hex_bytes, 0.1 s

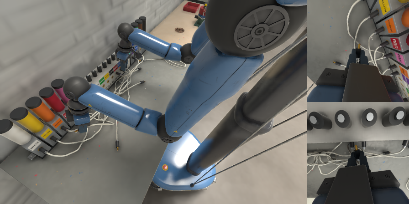R -146 559 674, -15 99 5, 31 0 95, 14. L -266 552 271, -22 97 -12, -44 1 90, 14. Base. Camera 1507, 4 80 60, 100 -5 0

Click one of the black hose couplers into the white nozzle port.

7C38F682B7E7803868EAC7AE8FA7DE79980D991FF5800800800
